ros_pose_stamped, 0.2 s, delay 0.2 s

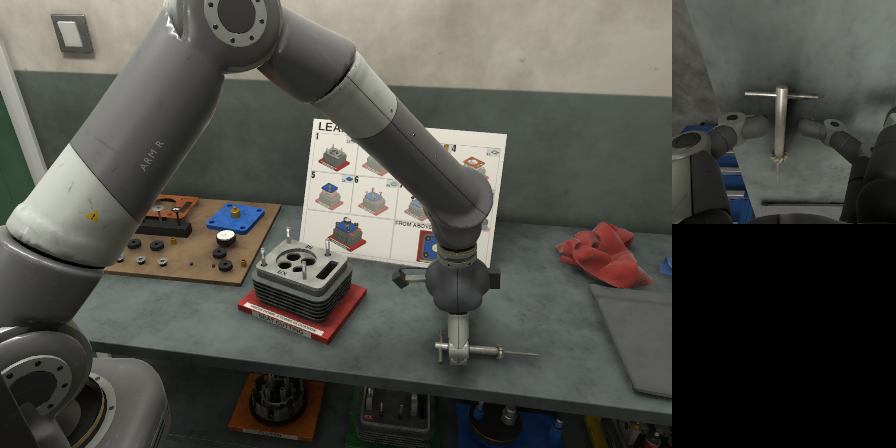R 340 -523 20, -2 -13 -99, 98 -18 0, 30, tips 0 -28 158, 30 122 160, 0 26 160, -30 122 160. Base. Camera -267 -322 622, 86 1 -52, 1 -100 0
pose: {position: {x: 0.3399, y: -0.5233, z: 0.0202}, orientation: {x: 0.766, y: 0.639, z: -0.052, w: 0.044}}
gripper: {position: 0.0303}
thumb: {thumb_x: 0.0000, thumb_y: -0.0279, thumb_z: 0.1581}
index: {index_x: 0.0303, index_y: 0.1217, index_z: 0.1597}
middle: {middle_x: 0.0000, middle_y: 0.0257, middle_z: 0.1601}
ring: {ring_x: -0.0303, ring_y: 0.1217, ring_z: 0.1597}
base: {forward: 0.0000, left: 0.0000, turn_left: 0.000}

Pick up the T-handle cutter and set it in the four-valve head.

pose: {position: {x: 0.3404, y: -0.5233, z: 0.0013}, orientation: {x: 0.767, y: 0.639, z: -0.052, w: 0.046}}
gripper: {position: 0.0306}
thumb: {thumb_x: 0.0000, thumb_y: -0.0274, thumb_z: 0.1576}
index: {index_x: 0.0303, index_y: 0.1246, index_z: 0.1568}
middle: {middle_x: 0.0000, middle_y: 0.0254, middle_z: 0.1600}
ring: {ring_x: -0.0303, ring_y: 0.1259, ring_z: 0.1555}
